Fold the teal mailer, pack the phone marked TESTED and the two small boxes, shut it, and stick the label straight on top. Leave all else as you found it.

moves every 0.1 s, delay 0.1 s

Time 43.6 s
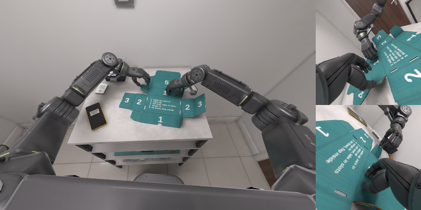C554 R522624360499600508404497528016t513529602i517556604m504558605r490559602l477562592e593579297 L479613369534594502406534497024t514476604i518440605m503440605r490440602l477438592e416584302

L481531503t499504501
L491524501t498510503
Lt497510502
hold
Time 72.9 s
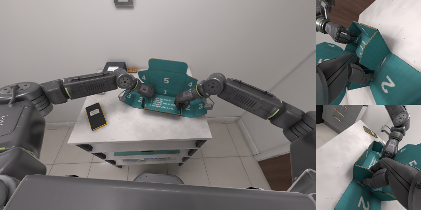C554 R529620335499600499402500521000t512536604i518545605m503548606r490539602l477541592e609576285 L487624356503590544403492522000t513464603i514455604m503457605r490459601l477460591e405567303

R502512509490501502500r500501501 L497511499517501497500
L497510499518501496500
R500505503 L498507499519502496500
L498505499519502496500
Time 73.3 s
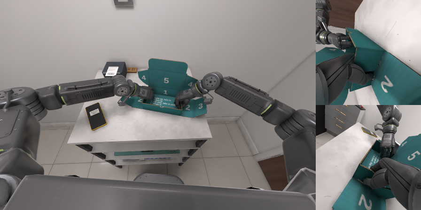C554 R529622337497599487402500522000t512536604i518544605m503548606r490540602l477541592e606578288 L486624356507579561403492521000t513464603i514454605m503456606r490458602l477460592e401569299

L498502499517502496500
Rt506528484m501486491r500500499 L498501500515501496500
L498500500t503473485i503517492m501510494l501500500
L498502499507500499500
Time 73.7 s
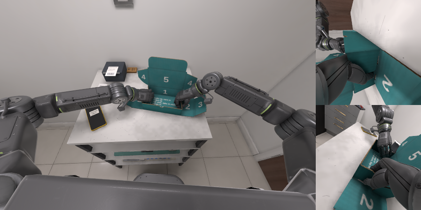C554 R529623337497599487402500522000t511536604i518544605m500547606r490539602l477541592e605578287 L486624356511566574403492522000t515463603i514453605m503456606r490458602l477460592e397573294

hold
Lt501475485i502518491
hold
hold
Rm504486492r499502501 L498504501495500500500
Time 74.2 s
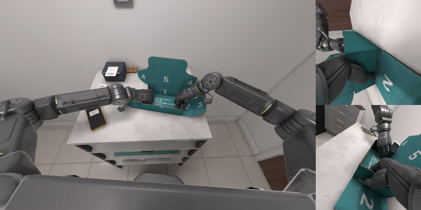C554 R529622336497599487402500522000t512536604i518544605m500547606r490539601l477541592e605578287 L486623355511564576403491522000t515463603i515453605m502456606r490458602l477460592e397574293

L498503501488499502500
R500505500 L499502502489499502500e506484512
R500507499 L499501501
hold
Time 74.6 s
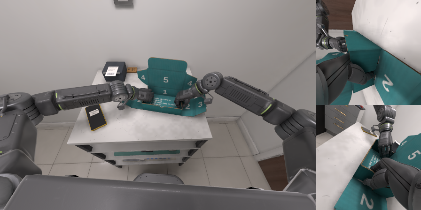C554 R529622337497599487402500522000t511536604i518544605m500547606r489540602l477541592e606578287 L486624355509572569403492522000t515463603i515453605m502456606r490459601l478460592e398570296

L499501501501500499500t500475486i501519491m502510494
Rm504485491r500500501 L499502500508500498500
L499503499514501497500
L498503499513501498500
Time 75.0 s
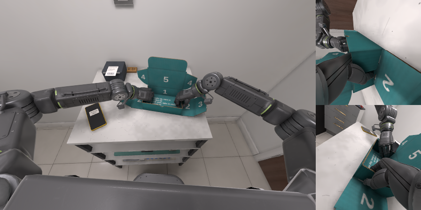C554 R529623337497599487402500522000t511536604i518544605m501547606r489540602l477541592e606578287 L486623355510571569403492522000t515463603i517453605m501457605r490459601l478460592e398570296

hold
hold
hold
Lt498475486i498520490m503510494
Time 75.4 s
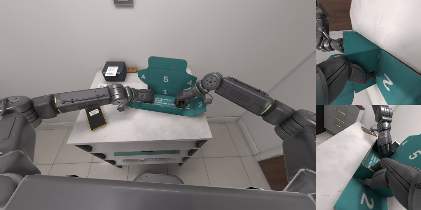C554 R529623337497599487402499522000t512536604i518544605m503547606r489540603l477541592e605578286 L486623355511565576403491522000t516463603i518453605m501457605r490459601l477460592e397573293

hold
R500500499500500500500
hold
Rt507528485 L499504500503500499500
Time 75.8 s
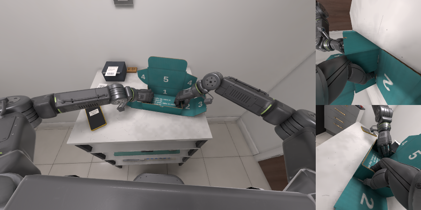C554 R529623337497599487402499522000t512536604i518544605m503547606r489540603l477541592e606578286 L486623355511565575403491522000t516463603i518453605m501457605r490459601l477460592e397572293

R499501499 Lt497474486i498520490m503511494
R499500499
hold
R500500499 Lm500509495
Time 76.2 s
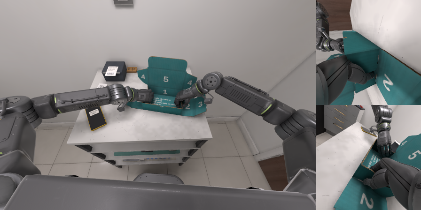C554 R529622337496599487402499522000t512536604i518544605m503547606r489540603l477541592e606578286 L486623355511565576403491522000t516463603i517453605m504457606r490459601l477460592e397573293

L498504500
hold
R499502499t503515494i499491496m501492496 Lt496474485m502511493
R499504499t499500500i500499500m500501500
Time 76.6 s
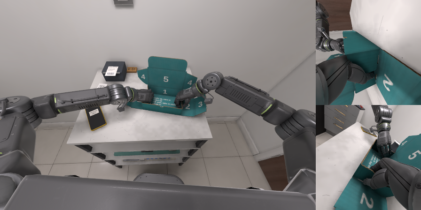C554 R530622337496599487402499522000t512536604i518544605m503547606r489540603l477541592e606578286 L486623355511565576403491522000t515463603i517453605m502457606r490459601l477460592e397573293

R499506499501499499500t500499500i500501500r500501500l500501500 Lm501510494
Rt500499500i500502500m499502500r500502500l500502500 Lm498506497
Rt501499500i500502500m500502500r500503500l500503500 Lm499507496
R500502499t501498499i500503499m500503500r500504500l500504500 Lm502511494
